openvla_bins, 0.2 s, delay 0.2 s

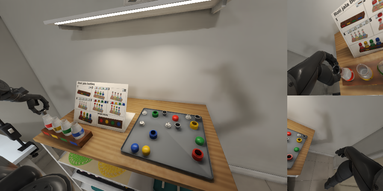R 381 9 133, 7 87 49, 63 -42 65, 96, tips 15 -12 123, 21 106 124, 4 106 125, -13 107 122, -28 104 102. L -608 90 620, 7 87 48, -1 48 -87, 28, tips 15 -25 124, 24 -68 125, 6 -69 125, -10 -42 55, -22 -42 51. Base. Camera 509, -7 -87 -49

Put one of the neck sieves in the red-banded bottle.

128 128 128 128 128 128 255 128 128 128 128 128 128 128 128 128 128 128 128 128 128 128 129 138 133 128 128 128 36 128 128 128 128 128 128 128 128 128 128 128 128 128 128 128 128 128 128
